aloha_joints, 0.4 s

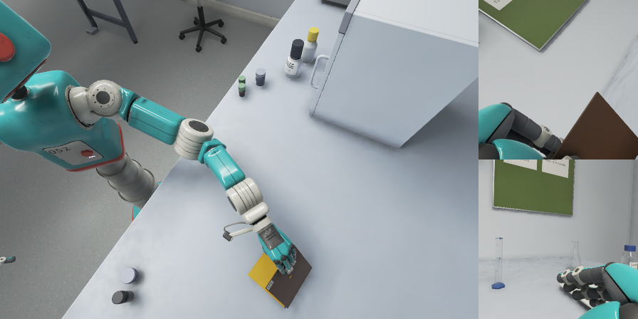R joints 31 51 -14 129 -124 41 -116, 378 -89 126, 30 84 -46, 91 -10 40, 63, tips 10 -8 81, 14 69 82, 3 70 83, -8 70 80, -19 69 68. L joints 63 53 -29 53 53 -24 -1, 515 424 85, 63 19 -75, -73 -19 -66, 0, tips 9 -26 82, 11 -33 83, 3 -32 82, -8 -29 80, -18 -30 72. Torso joints 315. Camera 519 346 606, -45 12 -88, 29 96 -2
[1.100, 0.930, -0.501, 0.918, 0.924, -0.428, -0.011, 0.00, 0.009, -0.026, 0.082, 0.011, -0.033, 0.083, 0.003, -0.032, 0.082, -0.008, -0.029, 0.080, -0.018, -0.030, 0.072, 0.539, 0.882, -0.247, 2.254, -2.168, 0.721, -2.022, 1.00, 0.010, -0.008, 0.081, 0.014, 0.069, 0.082, 0.003, 0.070, 0.083, -0.008, 0.070, 0.080, -0.019, 0.069, 0.068, 0.315]

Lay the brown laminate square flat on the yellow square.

[1.043, 0.940, -0.499, 0.928, 0.999, -0.377, -0.051, 0.00, 0.007, -0.040, 0.076, 0.013, -0.023, 0.079, 0.003, -0.031, 0.081, -0.007, -0.028, 0.079, -0.018, -0.031, 0.072, 0.539, 0.881, -0.247, 2.253, -2.168, 0.720, -2.022, 1.00, 0.010, -0.008, 0.081, 0.014, 0.069, 0.082, 0.003, 0.070, 0.083, -0.008, 0.070, 0.080, -0.019, 0.069, 0.068, 0.315]
